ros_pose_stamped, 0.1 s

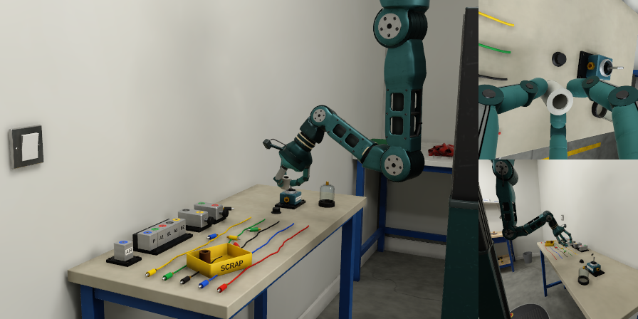R 411 -135 132, 41 -50 -76, -42 -85 32, 25, tips 0 -22 152, 17 10 151, -18 11 151. Base. Camera -99 1541 519, 36 -91 -18, -93 -37 0
pose: {position: {x: 0.4110, y: -0.1346, z: 0.1324}, orientation: {x: 0.924, y: -0.165, z: 0.264, w: 0.221}}
gripper: {position: 0.0248}
thumb: {thumb_x: 0.0000, thumb_y: -0.0218, thumb_z: 0.1516}
index: {index_x: 0.0167, index_y: 0.0097, index_z: 0.1509}
middle: {middle_x: -0.0182, middle_y: 0.0105, middle_z: 0.1515}
base: {forward: 0.0000, left: 0.0000, turn_left: 0.000}

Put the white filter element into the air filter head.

pose: {position: {x: 0.4219, y: -0.1870, z: 0.1322}, orientation: {x: 0.924, y: -0.166, z: 0.263, w: 0.224}}
gripper: {position: 0.0098}
thumb: {thumb_x: 0.0000, thumb_y: -0.0147, thumb_z: 0.1489}
index: {index_x: 0.0136, index_y: 0.0073, index_z: 0.1493}
middle: {middle_x: -0.0122, middle_y: 0.0035, middle_z: 0.1484}
